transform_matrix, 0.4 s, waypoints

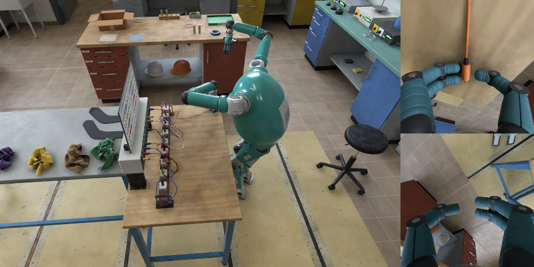R 394 -491 276, 1 0 -100, 1 100 0, 25, tips 0 -21 130, 12 20 130, -12 20 131. L 340 -55 -1, 1 0 -100, 82 -57 1, 23, tips 0 21 129, 12 -20 130, -12 -20 130. Base. Camera -272 1408 1300, 31 -64 -70, -90 -43 -1
right matrix: -1.000 0.007 0.007 0.394 0.007 1.000 -0.003 -0.491 -0.007 -0.003 -1.000 0.276; gripper: 0.025; thumb: 0.000 -0.021 0.130; index: 0.012 0.020 0.130; middle: -0.012 0.020 0.131
left matrix: 0.567 0.823 0.009 0.340 0.824 -0.567 -0.003 -0.055 0.003 0.009 -1.000 -0.001; gripper: 0.023; thumb: 0.000 0.021 0.129; index: 0.012 -0.020 0.130; middle: -0.012 -0.020 0.130
base: 0.000 0.000 0.000

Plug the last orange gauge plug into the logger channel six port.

right matrix: -1.000 0.007 0.006 0.395 0.007 1.000 -0.003 -0.491 -0.006 -0.003 -1.000 0.276; middle: -0.012 0.021 0.130
left matrix: 0.566 0.824 0.009 0.343 0.824 -0.566 -0.003 -0.046 0.003 0.009 -1.000 -0.001; gripper: 0.025; thumb: 0.000 0.022 0.130; index: 0.012 -0.021 0.131; middle: -0.012 -0.021 0.131
